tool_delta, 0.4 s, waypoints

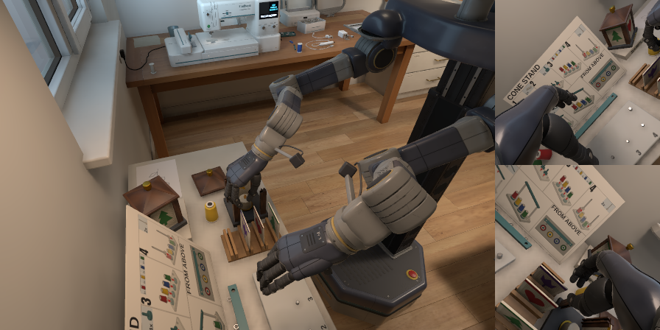R -24 581 513, -5 100 -2, -88 -5 -47, 16, tips 15 31 125, 24 62 125, 6 62 125, -10 41 66, -22 39 59. L 77 497 263, 0 100 0, 100 0 4, 96, tips 15 12 123, 21 -106 124, 4 -106 125, -12 -107 122, -28 -104 102. Camera 728, -2 67 75, 100 2 0

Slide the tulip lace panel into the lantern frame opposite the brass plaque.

R536519518500499520499t500500500i500501500m500500500r500500499l500500500 L500500500
